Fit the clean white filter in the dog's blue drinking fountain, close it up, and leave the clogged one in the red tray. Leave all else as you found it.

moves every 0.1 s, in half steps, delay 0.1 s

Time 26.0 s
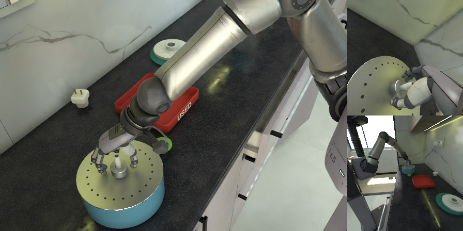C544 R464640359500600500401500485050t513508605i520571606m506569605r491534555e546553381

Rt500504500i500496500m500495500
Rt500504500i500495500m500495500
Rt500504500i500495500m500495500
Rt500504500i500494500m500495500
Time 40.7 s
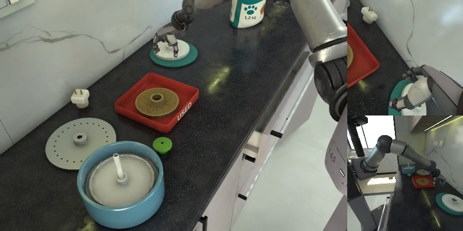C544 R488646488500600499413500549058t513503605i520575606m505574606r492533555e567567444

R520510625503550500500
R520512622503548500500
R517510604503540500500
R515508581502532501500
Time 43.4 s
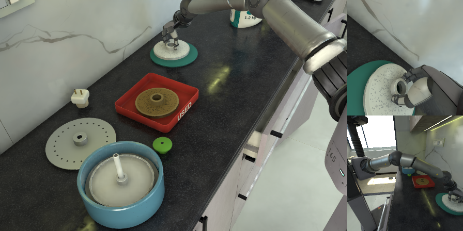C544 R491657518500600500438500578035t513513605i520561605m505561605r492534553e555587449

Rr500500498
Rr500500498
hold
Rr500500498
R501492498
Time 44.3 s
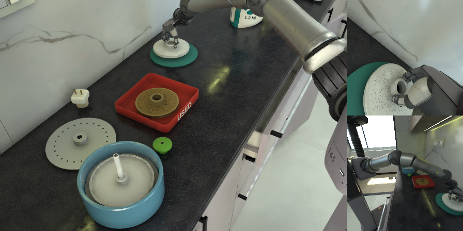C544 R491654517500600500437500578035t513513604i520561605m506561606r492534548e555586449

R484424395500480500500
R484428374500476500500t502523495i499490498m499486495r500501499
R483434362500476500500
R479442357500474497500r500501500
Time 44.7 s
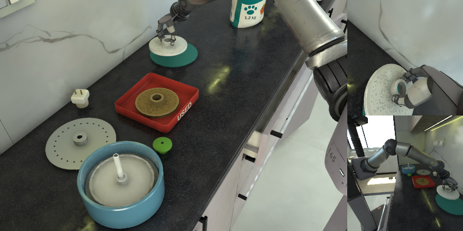C544 R488643501499600500430499571034t513513604i520560605m505561606r492535547e558571443

R478446353500474497500t502527493i498489497m500485494r500501500
R476452352498472499500t502530492i498487497m500484494
R476454352500472500500t503533490i498486496m499482493
R476458352500472500500
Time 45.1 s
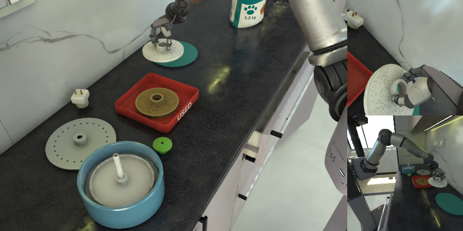C544 R485635479500600500420500560034t513513604i520559605m506561605r491536547e560558432

R476458352500472500500e518456445
R476462349498472499500t502529492i498488497m500484494e517462446
R476462349498472499500t501525493i499490497m501486495
R476464349498472499500t501528492i499488497m500485494
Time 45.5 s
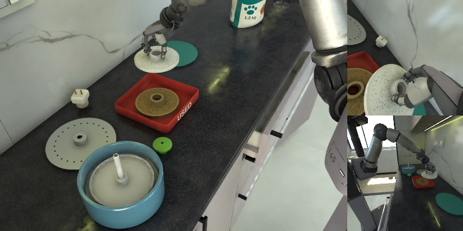C544 R481629456500600500412500548034t514513605i520559605m504560605r491536547e562550422

R476466349500472500500t502531491i499487497m500483494
R476468349500470500500t502530492i498488497m500484494
R474470347499470502500t502531491i498487497m500483494
R474472347499470502500t501528492i498488497m499485494
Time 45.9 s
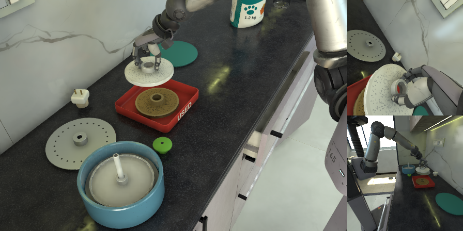C544 R477624432500600501406500534034t513513605i520559605m506560605r491536547e563546412

R474474347499472502500t501525494i499490498m499486495
R476476346500472500500t501528492i498488497m499484494
R476478346498472499500t502531490i498487496m500483493
R476480346498470499500t502529492m500484494
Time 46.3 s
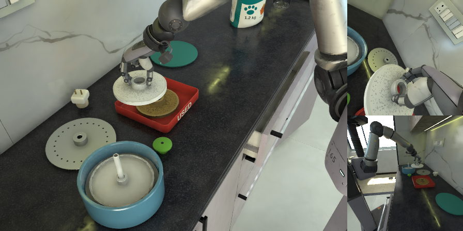C544 R473620409500600501402500519034t513513605i520560605m505560606r491536547e563544404

R476482346498470499500t502531491m500483493
R476486346500470500500t501529492m500484494
R474490345499470502500t501525494i499490498m500486495
R474500347500472500500t500524494i499491498m500487495
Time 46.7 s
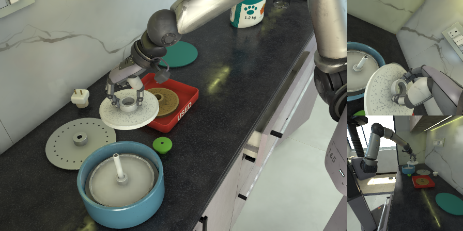C544 R468618385500600500400500503034t513513605i520559605m505560605r491536547e560544396

R476510352499472502500t501525494i499490498m499486495e458520454
R481528374500476500500t501524494
R487550410m500486495
R493576447500490500500t501525494
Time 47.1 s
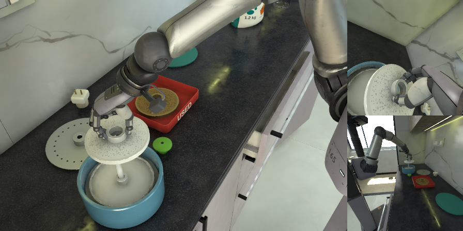C544 R465620363500600501401500488034t513513604i520560605m504561606r492536547e554546388

R498604475
R501612490
R503600497
R503570500
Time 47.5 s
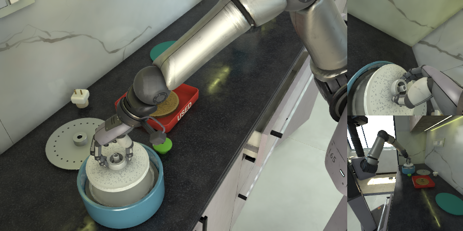C544 R464635358500600500401500485034t513513605i520560605m506561605r491536547e548551383

R503538500
hold
hold
hold
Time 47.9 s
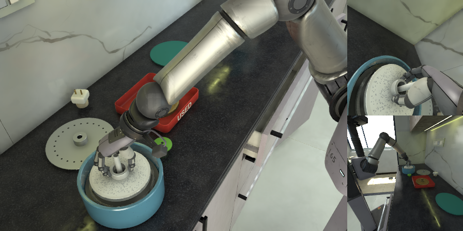C544 R464642359500600500401500485034t513513605i520560605m506561605r492536547e545554380

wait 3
R501500498
R501504498
R501508498
R501512498
R501512498
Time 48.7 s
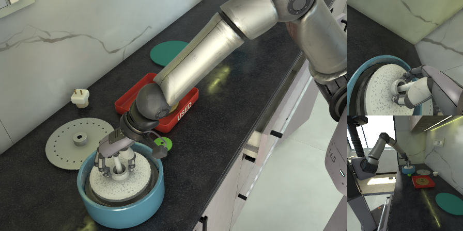C544 R464643359500600500401500485034t513513605i520560605m506561605r491536547e544554380

R501512498
R501512498
R501512498
R501512498
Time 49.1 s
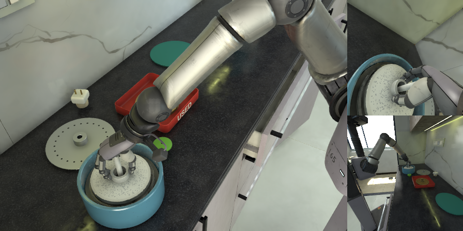C544 R464645358500600500401500485034t513513605i520560605m506561605r491536547e543555379

R501512498
R501510498
hold
hold
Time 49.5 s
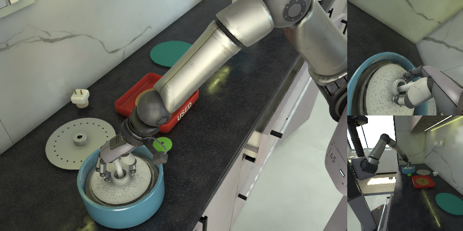C544 R464647358500600500401500485034t513513605i520560605m506561605r491536547e543556378

hold
R503500500t501513498i499495499m500492498
R503498500t500499500i500499500m500499500
Rt500499500i500502500m500501500
Rt500498500i500503500m500503500
R500496500t500498500i500504500m500504500
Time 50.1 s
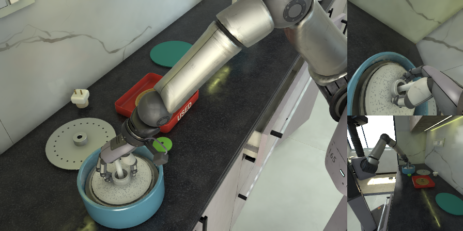C544 R464647358500600500401500485038t513510605i520561605m506562606r491536547e543556378

R500490500t500494500i500509500m500509500r500499502
R500472500t500491500i500512500m500512500r500498505
R501452498t500495500r500498506
R501420498r500499505
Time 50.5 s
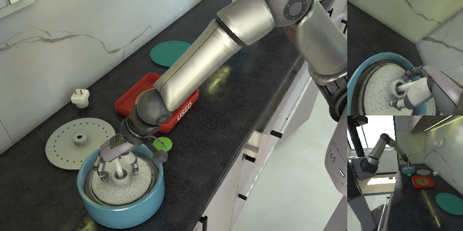C544 R464645359500600500401500485055t513504605i520571606m506572606r492535550e543556378

R501396498r500500504
R501394498
R501410498
R501442498
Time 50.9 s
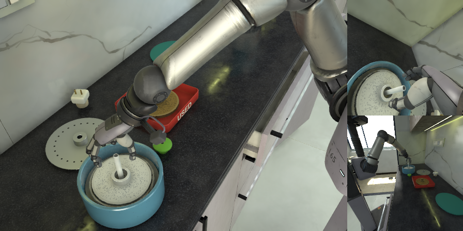C544 R464631359500600500401500485059t513503605i520574605m506575606r492534555e548551382

hold
R501488498
hold
hold
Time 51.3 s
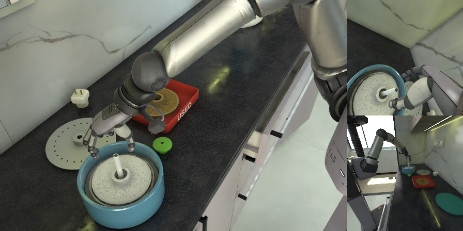C544 R464625359500600500401500485059t513503605i520574605m506575606r492534555e550549384

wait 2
R487506515500504500500t500502500i500499500m500499500
R472514534500506500500t500512500i499494500m499494499r500500499
R448532561500512500500t500503500i499499500m500498500r500500501
R429546584500516500500t500513499i499493500m500493499r500500499
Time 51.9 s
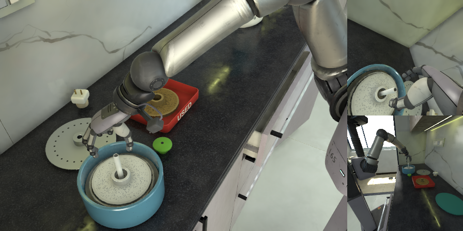C544 R462626360500600500401500487054t513506605i520573605m506574605r492534555e549550385

R416558599499518502500t500496500i500502500m500501500r500500501
R411564605499518502500
R411566608500520500500
R411568608502520501500
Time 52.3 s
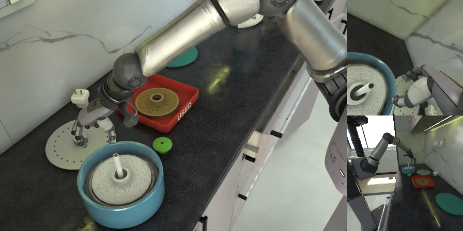C544 R450634374500600500400500495049t513509605i519571606m505571605r492534555e539557390

R412570607502520501500
R415568601502518501500
R429562587502516501500
R446550567500512503500
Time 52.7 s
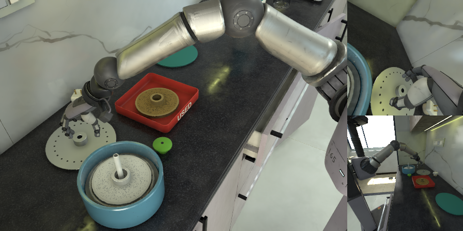C544 R436645391501600500400501506053t513506605i520573606m505572605r492534556e528572396

R468530541500508503500
R485514518
R495502506
hold
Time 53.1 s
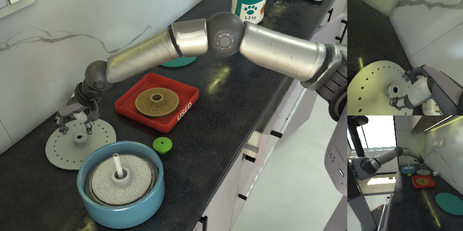C544 R429652399500600500401500511053t513506605i520573606m505572605r492534556e523583399

hold
hold
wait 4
R504496498
hold
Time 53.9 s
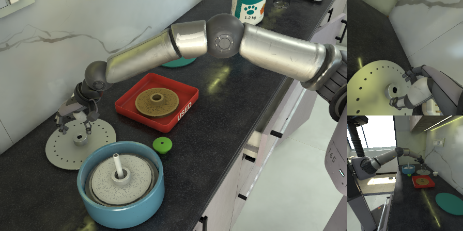C544 R429652400500600500401500511053t513506605i520573606m505572605r492534556e523584399

hold
hold
R503512497t500503500i500497500m500496500
R504528498t500504500i500496500m500495500
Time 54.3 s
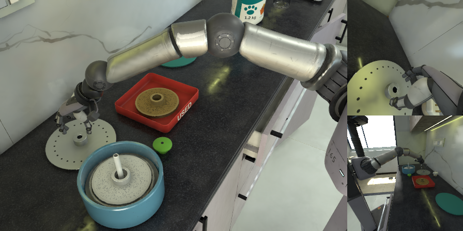C544 R429652400500600500401500511053t513506605i520573606m505572605r492534556e523584399

R504542498i500496500m500495500
R504544498t500503500i500496500m500495500
R501532498t500504500i500495500m500495500
R501518498i500495500m500495500
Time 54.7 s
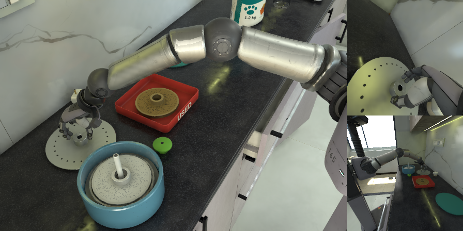C544 R429658400500600500401500511044t513510605i520568606m505566605r492534556e522586399

Rt500504500i500495500m500495500
Rt500504500i500495500m500495500
Rt500504500i500494500m500495500
Rt500505500i500494500m500501500
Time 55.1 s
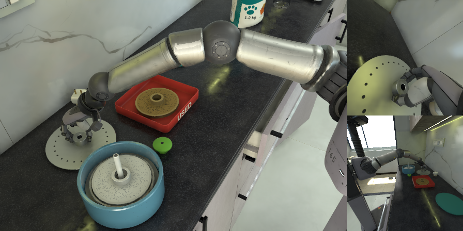C544 R429659400500600500401500511034t513514605i520561606m505561605r492534556e522588399

Rt500500499i500497500m500501500
Rt500513497i500495498m500494498r500500499
Rt501522494i499490497m500489496r500500497
Rt501521495m500490497
Rt501522494i499489497m500490496
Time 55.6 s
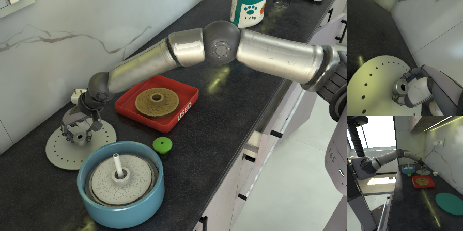C544 R429660400500600500401500511030t513516604i520559605m505560605r492534554e522588399

Rr500500498
Rr500500498
Rr500500498
R503494497
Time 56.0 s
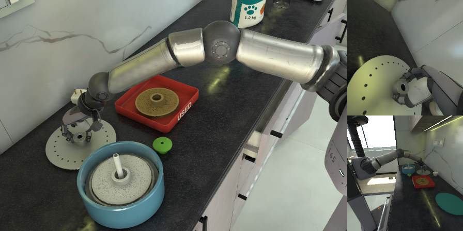C544 R429660400500600500401500511029t513517604i521558605m506560605r492534551e522588399

R503484497t502521495m499489497r500500498
R503468497
R504434495
R508402494r500501498
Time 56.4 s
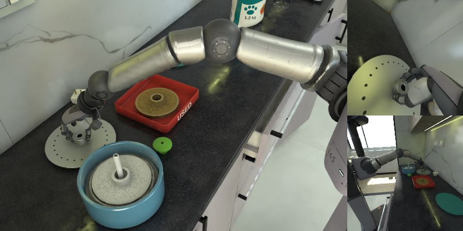C544 R429657399500600500401500511029t513517604i521558605m505560605r492534549e522587399

R514374486500498500500t502525493i498488497m500488496
R523358475500496500500t503528491i498487496m500487495e536422504
R536358460500492500500t503530489i497485495m500485494r500501499
R548362446500490500500
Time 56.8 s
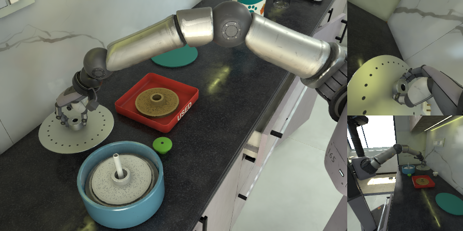C544 R431639397500600500401500510029t513517604i520558605m505559605r492535548e526577399

R561376431500488500500
R572392414500486500500
R584416404501482498500
R592440394501480498500
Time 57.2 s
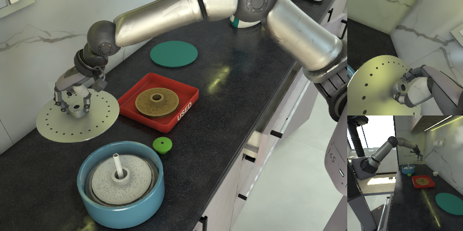C544 R440621387499600500400499504029t513518604i519558605m505560605r492536547e535563397

R597466388501480498500
R598488387500480500500
R594514391500480500500
R585536402500482500500
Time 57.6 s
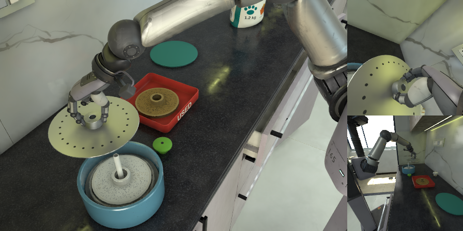C544 R454616370500600500400500493029t513518604i519558605m505560605r492536547e546552392

R562550429500486500500
R538550459
R518536481
R508520494
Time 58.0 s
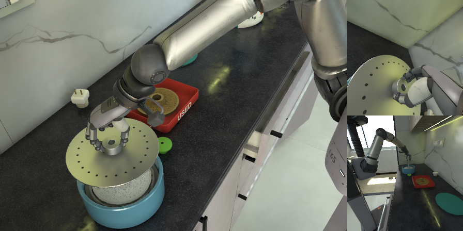C544 R464623359499600500401499486029t513518604i519558605m505560605r492536547e552548386

hold
hold
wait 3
R501498498
R503504500
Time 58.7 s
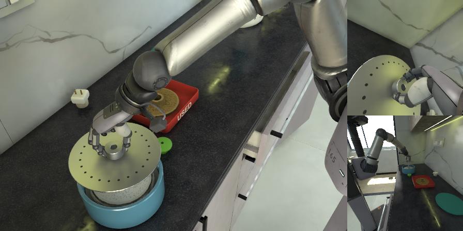C544 R464625359500600500401500485029t513518604i519558605m505560605r492536547e551548385

R503508500
R503512500
R501512498
R501512498
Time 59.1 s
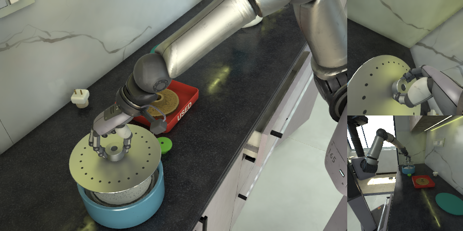C544 R464627359500600500401500485029t513518604i519558605m505560605r492536547e551549385

R501512498
R503512500
R503512500
R504512498
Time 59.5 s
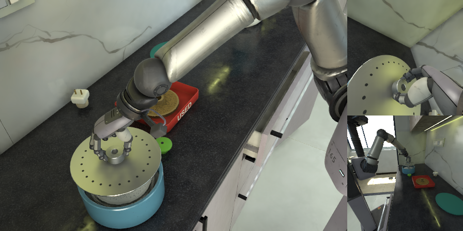C544 R464629359500600500401500485029t513518604i519558605m505560605r492536547e550549384

R503512497
R503512497
R501512498
R503512500
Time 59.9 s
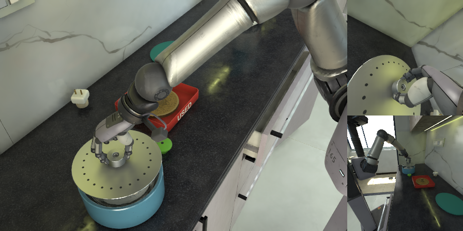C544 R464631359500600500401500485029t513518604i519558605m505560605r492536547e549550383

R503512500
R504512498
R503512497
R503512497
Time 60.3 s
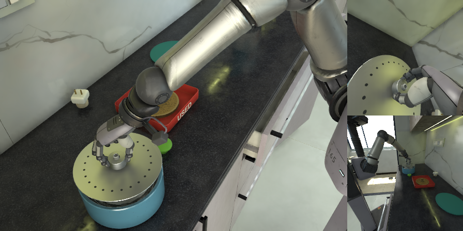C544 R464634359500600500401500486029t513518604i519558605m505560605r492536547e548551382

R503512497
R504512498
R504512498
R503512500
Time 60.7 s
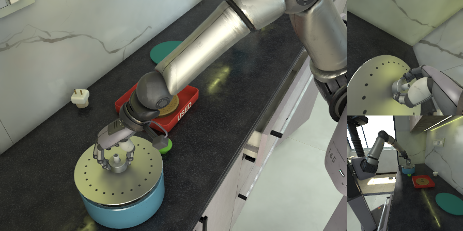C544 R465636359500600500401500486029t513518604i519558605m505560605r492536547e548551382

R501512498
R501512498
R501512498
R503512500
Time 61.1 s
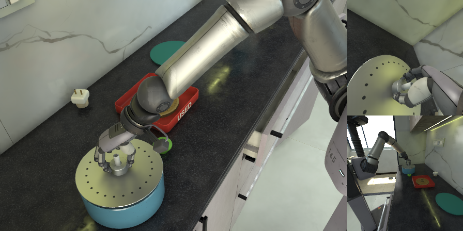C544 R465639359500600500401500485029t513518604i519558605m505560605r492536547e547552381

R503510500
hold
hold
hold
